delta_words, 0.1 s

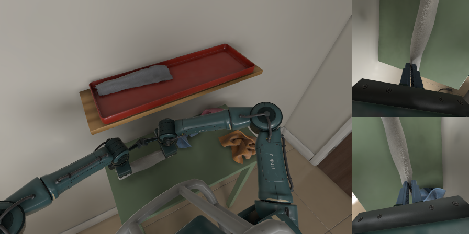R -58 736 472, -12 96 25, -43 -27 86, 9. L -216 736 394, -13 96 24, 42 27 -86, 5. Base. Camera 836, -1 75 67, 100 1 0

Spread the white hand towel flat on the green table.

R right 1 down 6 near 3 tipnear 1 close 1 L right 1 down 6 near 3 tipnear 1 open 1 B500500500
